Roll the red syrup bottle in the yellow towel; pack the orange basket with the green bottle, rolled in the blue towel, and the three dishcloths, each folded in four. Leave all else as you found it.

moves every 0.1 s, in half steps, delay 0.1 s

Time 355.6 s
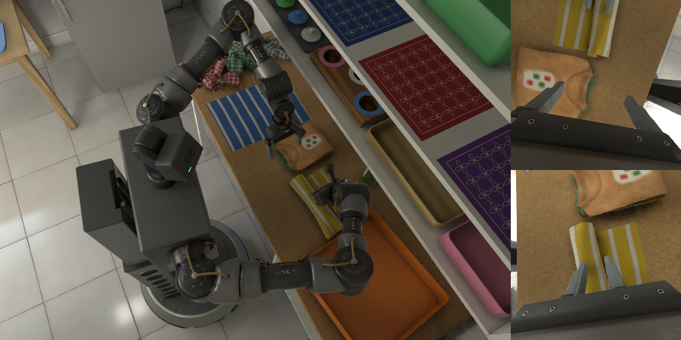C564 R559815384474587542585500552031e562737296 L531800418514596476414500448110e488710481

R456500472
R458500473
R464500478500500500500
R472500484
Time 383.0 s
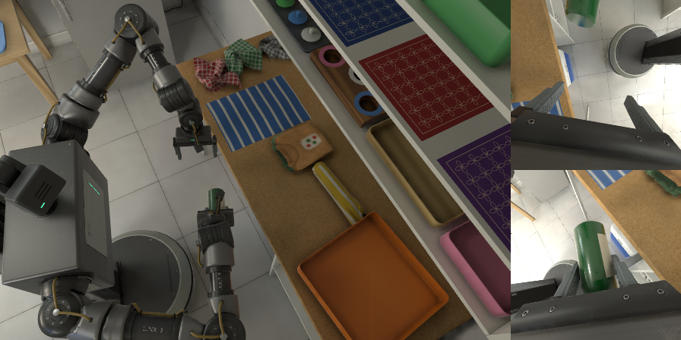C564 R470800361495582557600500510055e484742261 L452788405502599483401500490110e414699462

L499500502 B500500552
B500500559
B500500565
B500500569
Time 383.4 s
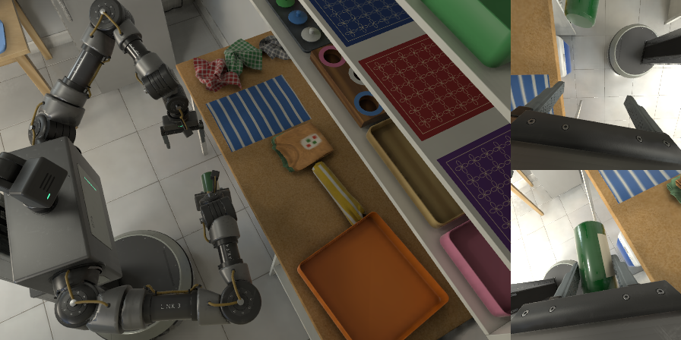C564 R465800378486582556597500524055e493742281 L440788418504599484403500475110e393699469

R497496500 B500500575
L499500502 B500500579
B500500583
B500500584
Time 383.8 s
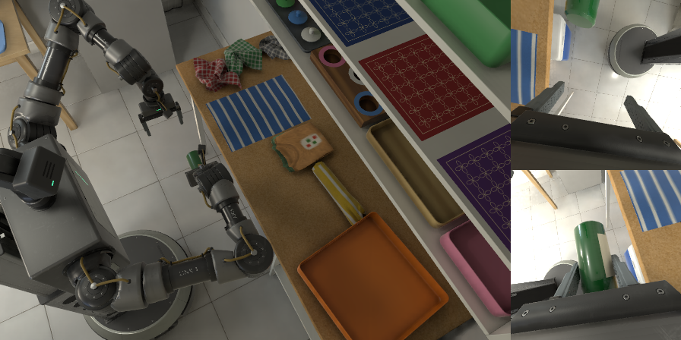C564 R450800402473582551588500547055e502742319 L417788436508599485412500453110e354699474

R498496499 B500500587
B500500586
B500500587
B500500587
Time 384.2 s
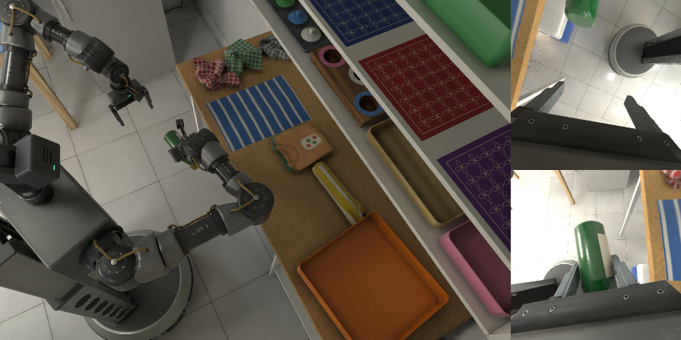C564 R429800423461582542574500567055e500742356 L388788447511599488426500432110e318699469

B500500586
B500500584
B500500583
B500500578
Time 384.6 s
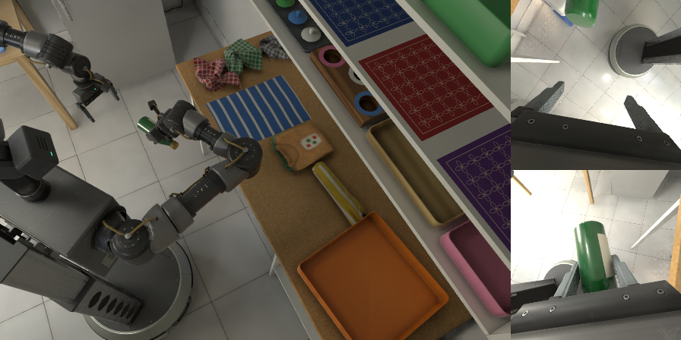C564 R407800436453582533557500582055e492742382 L362788451514599490443500418110e293699459

B500500574
B500500569
B500500565
B500500560
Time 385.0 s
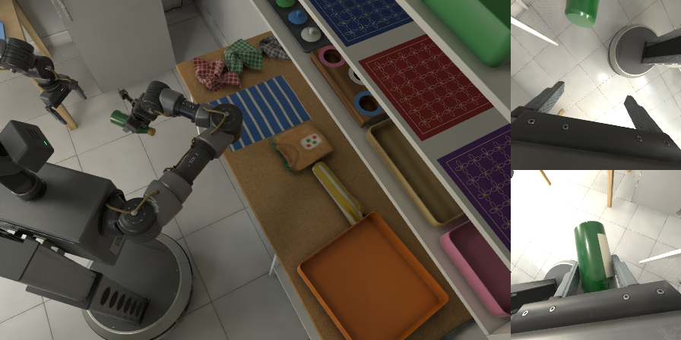C564 R380800445447582521536500593055e474742415 L333788448516599494464500407110e262699437

B500500554
L501500498 B500500547
R504496498 B500500539
L504498498 B500500532
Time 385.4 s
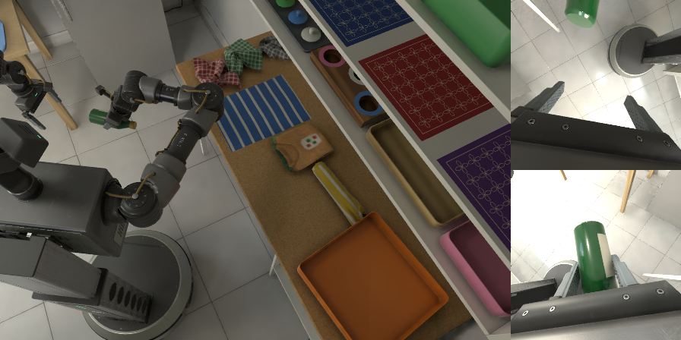C564 R363800447444582513522500598055e461742431 L315788443517599497479500402110e248699423

B500500524
L503498500 B500500517
R503498500 L503500500 B500500508
B502500500
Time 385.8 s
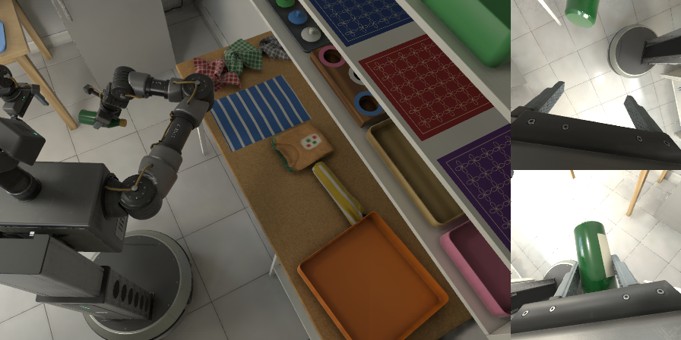C564 R356800447443582509516500599055e456742436 L309788440517599498485500401110e244699418

B507500490
B514500479
R503498502 B522500468
L504502505 B529499458
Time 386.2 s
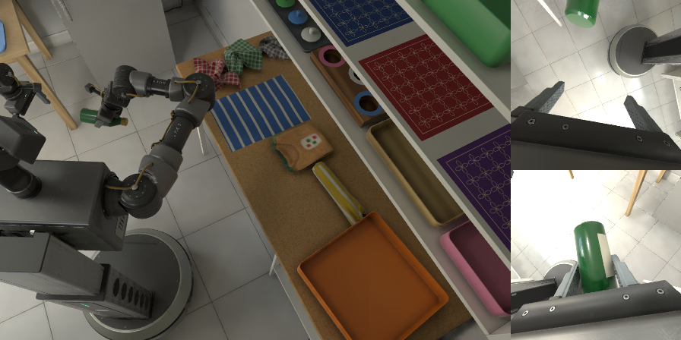C564 R360799451444582511519500598055e462742436 L313788445517599497482501402110e248699428

B535499449
R504498501 B541498441
L503498500500502500500 B546497434
B550497428
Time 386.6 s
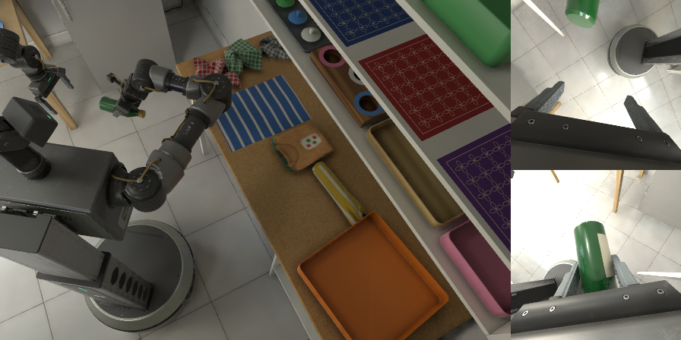C564 R380799464446582520534500594055e479742434 L332788466516599495467500406110e268699461

R504498501 B554496425
B557496420
B559495416
B559496418
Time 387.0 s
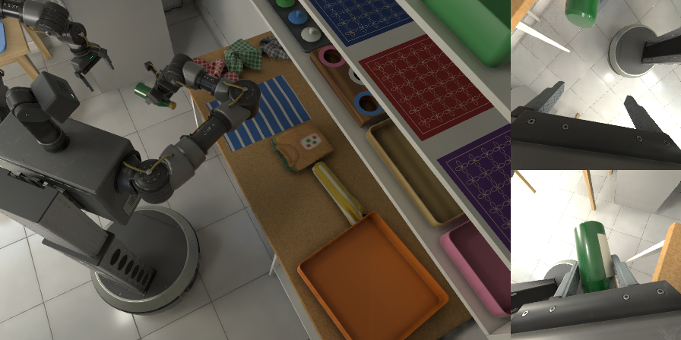C564 R408800477451582530552500586055e497742429 L362788489515599491448500414110e293699492

B559496418
B559496418
R501496498500502500500 B556496420
B552496426
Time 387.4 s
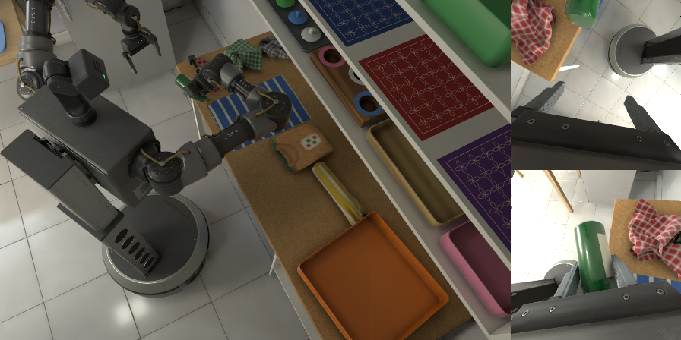C564 R449800486461582542572500569055e524742414 L408788509512599488427500431110e348699534

B548496431
B544497439
B538497448
R496496499 B532498457
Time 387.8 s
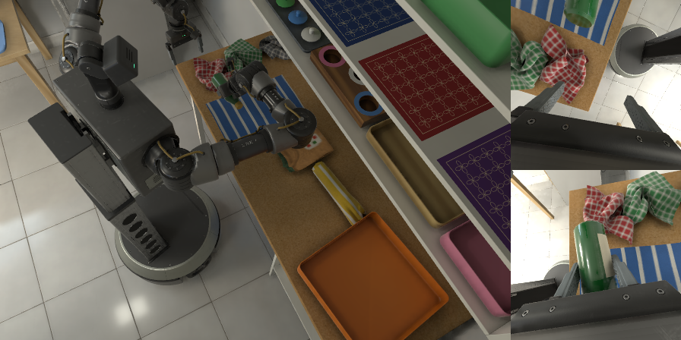C564 R477800484469582548584500554055e536742403 L440788515509599486416500445110e379699548

B526498465
B519499476
R496496499 L496498499 B511499485
L493498500500498500500
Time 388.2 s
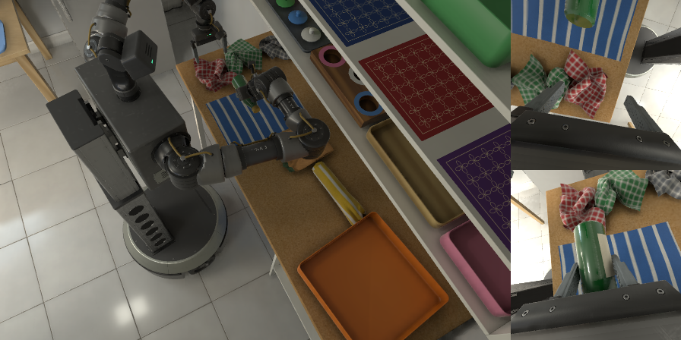C564 R495800482474582551589500545055e544742394 L462788516507599485411500455110e405699556

R493494500501498498500
R496494499
hold
hold
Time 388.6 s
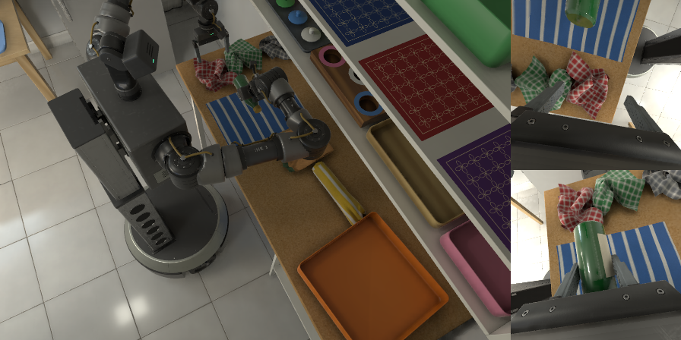C564 R494799482475582551589499545055e544742394 L461788516508599485411500454110e405699556

hold
hold
hold
R501506498 L499504492500500500496 B500500500
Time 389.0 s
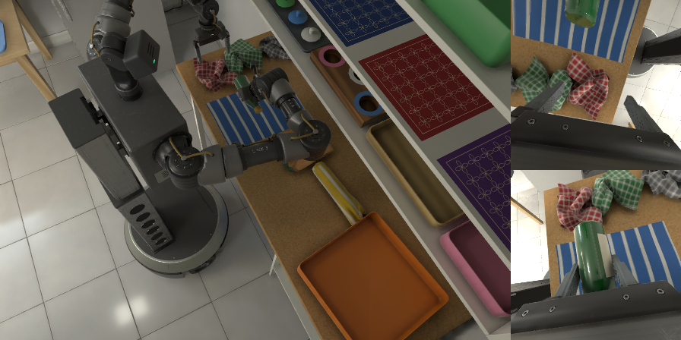C564 R495800482475582551589500545055e544742394 L462788516507599485411500455110e405699556

R504516498 L499512482500500500488
R508528499 L499520472
R508536499 L499524464502500501489
R506546499 L498530456
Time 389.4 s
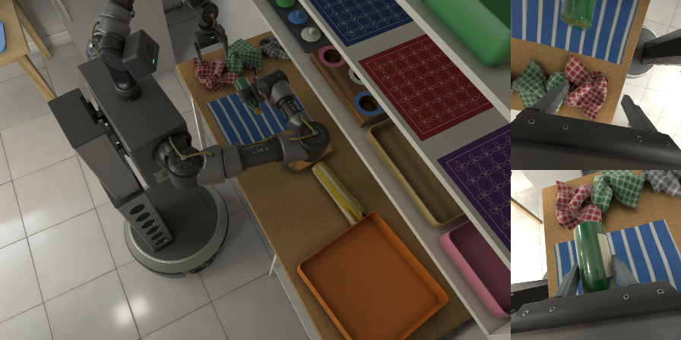C564 R496804482475582551589500545055e544746393 L462791512507599485411500455091e409701555

R506552499 L497534450503502500490
R504554498 L497534450
R503554500500502500500 L497534450502500501492
R498548499 L498532453502500501500
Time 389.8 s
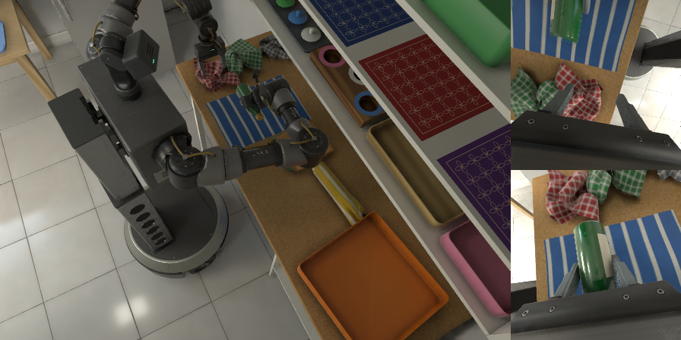C564 R497814482475582551589499545055e544753392 L462797504507599487411500455078e416703553

R498544499 L497528458502500501496
R498532499 L497522468
R498522499 L498516476
R500510500 L500508487
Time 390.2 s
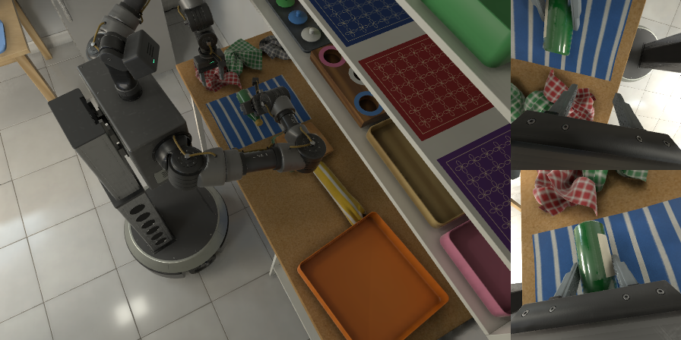C564 R497824482475582551590500544055e543761392 L461803495506599488411500455066e427706549

hold
hold
hold
R500498497
R500500497
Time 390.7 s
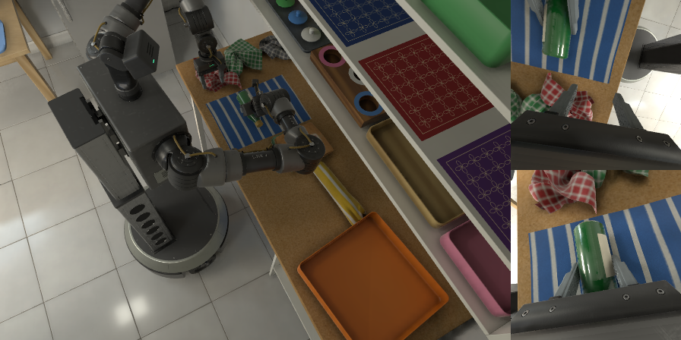C564 R497825482475582551590500544055e543761392 L461804494506599487411500455066e427706549

R498502499
R500502500e500498500
R500502500e501498498
R501504498e500498500 L498500499
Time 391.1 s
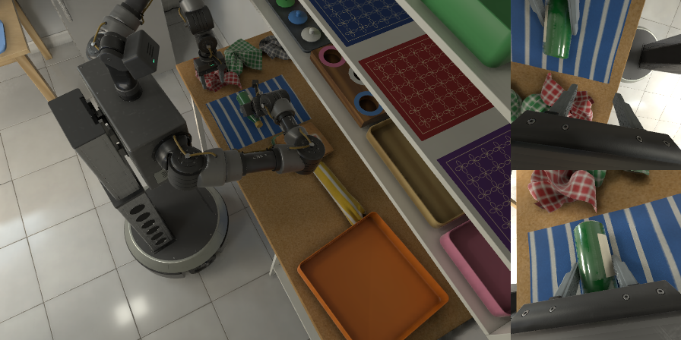C564 R497825482475582552590500544055e543761392 L461804494506599487411500455066e427706549

R500498500 L500500500
hold
R500498500
hold
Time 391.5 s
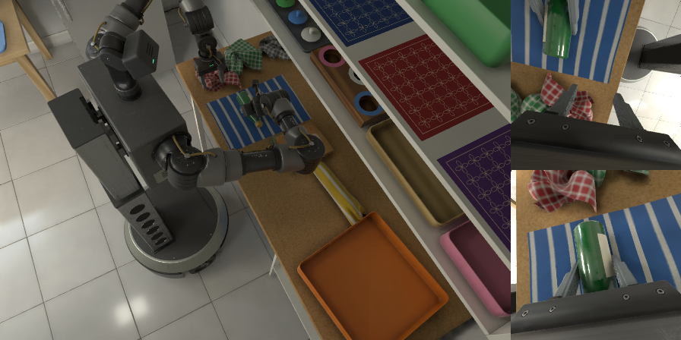C564 R497825482475582552590500544055e543761392 L461804494506599487411500455066e427706549

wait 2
R498498499500500500508
hold
R498500499500500500515
R498500499500500500505
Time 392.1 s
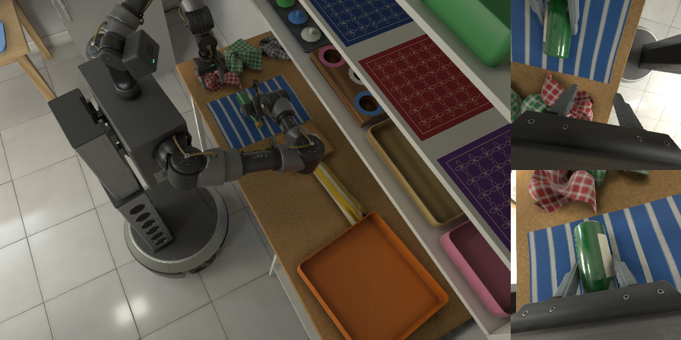C564 R497825482475582552590499544055e543761392 L461804494506599487411500455066e427706549

hold
hold
hold
hold
